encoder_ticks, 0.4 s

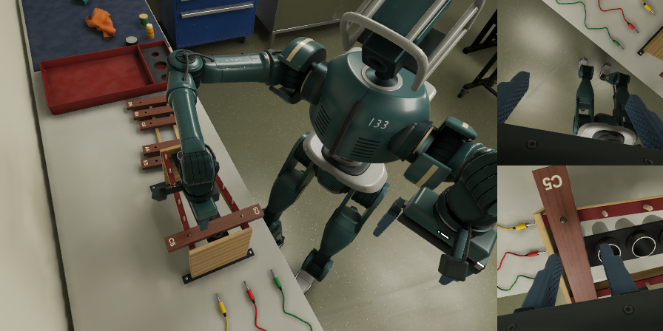R joints 99 34 -96 90 -82 89 80, 501 -148 261, 0 0 -100, -41 -91 0, 45. L joints 152 42 -122 89 -47 105 -140, 402 250 522, 0 0 -100, 0 -100 0, 110. Torso joints 435. Base. Camera 776 146 1029, -50 -32 -80, -65 76 10
3174,2434,958,3071,1111,3062,2953,45,3777,2522,660,3062,1511,3243,457,110,435,0,0,2048

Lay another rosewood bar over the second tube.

3224,2640,969,3220,1132,3114,2909,52,3778,2522,660,3062,1511,3244,457,110,435,0,0,2048
